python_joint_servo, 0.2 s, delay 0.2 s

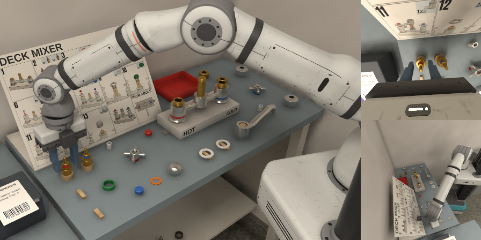R joints -63 62 62 0 56 40, 372 625 46, 0 0 -100, 39 -92 0, 38. Torso joints 521. Camera -453 610 725, 78 -27 -57, -29 -95 4
arm.servo_j([-1.107, 1.083, 1.082, 0.004, 0.979, 0.701])
arm.gripper.move(0.038)
torso.move(0.521)

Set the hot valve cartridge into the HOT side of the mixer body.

arm.servo_j([-1.108, 1.081, 1.087, 0.004, 0.977, 0.702])
arm.gripper.move(0.012)
